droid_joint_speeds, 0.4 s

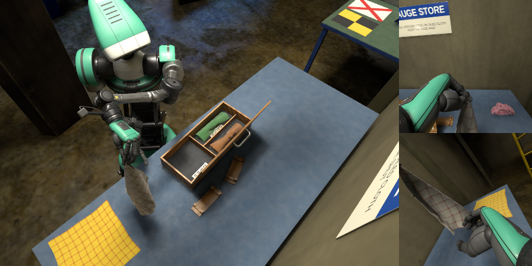R joints 22 -11 -37 109 -45 -58 119, 580 60 1032, 78 60 -20, 61 -79 0, 35, tips 15 22 124, 21 72 125, 4 72 125, -13 73 122, -28 74 109. L joints 113 3 -65 56 24 -99 101, 694 55 1293, 63 -9 -77, -45 -85 -28, 0, tips 13 -53 121, 22 -46 124, 6 -55 127, -13 -47 122, -27 -49 110. Torso joints 237. Base. Camera 1130 254 2069, -56 7 -82, 9 100 2

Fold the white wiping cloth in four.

[0.19, 0.00, -0.09, -0.21, -0.11, -0.14, 0.25, 0.73, 0.001, 0.019, -0.004, 0.000, -0.008, -0.001, 0.000, -0.003, -0.001, 0.000, -0.005, 0.000, 0.000, -0.004, 0.000, 0.00, 0.00, 0.00, 0.00, 0.00, 0.00, 0.00, 1.00, 0.000, 0.000, 0.000, 0.000, 0.000, 0.000, 0.000, 0.000, 0.000, 0.000, 0.000, 0.000, 0.000, 0.000, 0.000, 0.001, 0.000, 0.000, 0.000]
